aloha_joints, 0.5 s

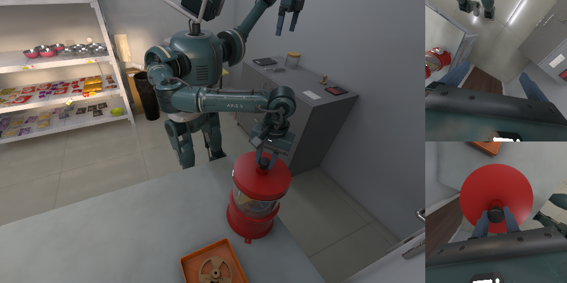R joints 98 30 -89 58 93 -98 -76, 596 -242 331, 0 -1 -100, -97 -25 0, 32. L joints -9 134 48 99 -39 108 -139, 317 269 578, 0 0 -100, 0 100 0, 110. Torso joints 482. Base. Camera 764 -653 775, -52 54 -66, 72 70 1
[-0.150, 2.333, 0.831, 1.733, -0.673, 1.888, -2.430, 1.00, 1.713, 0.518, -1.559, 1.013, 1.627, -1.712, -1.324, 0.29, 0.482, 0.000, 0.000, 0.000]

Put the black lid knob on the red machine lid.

[-0.151, 2.334, 0.831, 1.731, -0.673, 1.888, -2.431, 1.00, 1.691, 0.524, -1.518, 1.026, 1.595, -1.719, -0.373, 0.00, 0.482, 0.000, 0.000, 0.000]
